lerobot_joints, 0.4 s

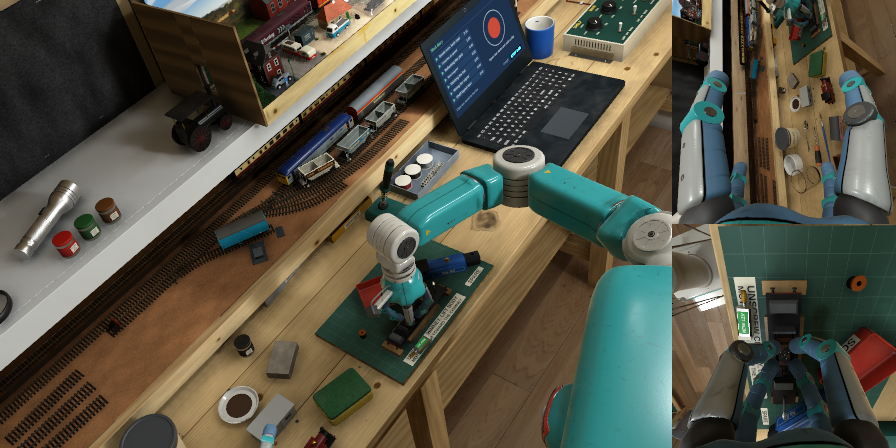R joints 68 52 -55 103 -96 99 -57, 461 -218 54, 0 0 -100, 48 -88 0, 17, tips 0 -14 123, 17 0 123, 0 16 124, -16 0 123. L joints 52 70 0 107 -68 81 -125, 446 269 347, 39 -76 -52, -91 -24 -34, 126, tips 0 73 123, 73 0 123, 0 -73 123, -73 0 123. Torso joints 439. Base. Camera 84 495 1090, 41 -60 -68, -90 -38 -20
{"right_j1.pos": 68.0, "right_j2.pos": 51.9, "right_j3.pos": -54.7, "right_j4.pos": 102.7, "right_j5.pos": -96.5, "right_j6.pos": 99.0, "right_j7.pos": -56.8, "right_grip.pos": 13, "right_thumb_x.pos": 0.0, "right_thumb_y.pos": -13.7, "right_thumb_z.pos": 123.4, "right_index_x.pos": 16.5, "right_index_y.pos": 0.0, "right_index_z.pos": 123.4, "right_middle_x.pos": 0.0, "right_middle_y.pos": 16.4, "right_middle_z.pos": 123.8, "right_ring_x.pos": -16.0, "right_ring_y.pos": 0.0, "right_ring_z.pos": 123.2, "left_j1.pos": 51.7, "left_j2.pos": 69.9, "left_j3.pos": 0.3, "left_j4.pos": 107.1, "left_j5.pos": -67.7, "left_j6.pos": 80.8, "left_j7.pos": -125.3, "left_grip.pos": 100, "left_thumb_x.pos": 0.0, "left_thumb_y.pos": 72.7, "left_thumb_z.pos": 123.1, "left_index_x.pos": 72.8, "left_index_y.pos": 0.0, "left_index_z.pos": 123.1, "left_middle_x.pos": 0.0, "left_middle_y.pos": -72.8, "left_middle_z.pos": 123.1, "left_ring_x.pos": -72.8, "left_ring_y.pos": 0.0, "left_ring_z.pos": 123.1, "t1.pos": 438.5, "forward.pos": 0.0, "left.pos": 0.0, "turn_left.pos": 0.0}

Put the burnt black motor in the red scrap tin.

{"right_j1.pos": 69.6, "right_j2.pos": 52.2, "right_j3.pos": -53.9, "right_j4.pos": 102.5, "right_j5.pos": -94.9, "right_j6.pos": 100.5, "right_j7.pos": -56.6, "right_grip.pos": 2, "right_thumb_x.pos": 0.0, "right_thumb_y.pos": -4.5, "right_thumb_z.pos": 118.3, "right_index_x.pos": 1.9, "right_index_y.pos": 0.0, "right_index_z.pos": 116.3, "right_middle_x.pos": 0.0, "right_middle_y.pos": 0.7, "right_middle_z.pos": 115.6, "right_ring_x.pos": -2.4, "right_ring_y.pos": 0.0, "right_ring_z.pos": 116.7, "left_j1.pos": 51.7, "left_j2.pos": 69.9, "left_j3.pos": 0.3, "left_j4.pos": 107.0, "left_j5.pos": -67.7, "left_j6.pos": 80.8, "left_j7.pos": -125.3, "left_grip.pos": 100, "left_thumb_x.pos": 0.0, "left_thumb_y.pos": 72.7, "left_thumb_z.pos": 123.1, "left_index_x.pos": 72.8, "left_index_y.pos": 0.0, "left_index_z.pos": 123.1, "left_middle_x.pos": 0.0, "left_middle_y.pos": -72.8, "left_middle_z.pos": 123.1, "left_ring_x.pos": -72.8, "left_ring_y.pos": 0.0, "left_ring_z.pos": 123.1, "t1.pos": 438.6, "forward.pos": -0.1, "left.pos": 0.0, "turn_left.pos": 0.0}
